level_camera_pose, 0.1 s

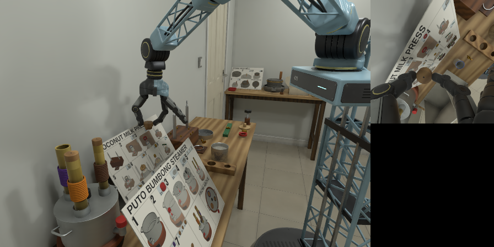R -134 304 886, -9 100 2, 98 8 17, 34, tips 0 -50 176, 30 126 156, 0 8 175, -30 126 156. Base. Camera 605, 0 34 94, 100 1 0
R467576471491600502598508517034t500500500i500500500m500500500r500500500 B500500500

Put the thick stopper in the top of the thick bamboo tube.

R460571460491600502598509519019t500507499m500492497
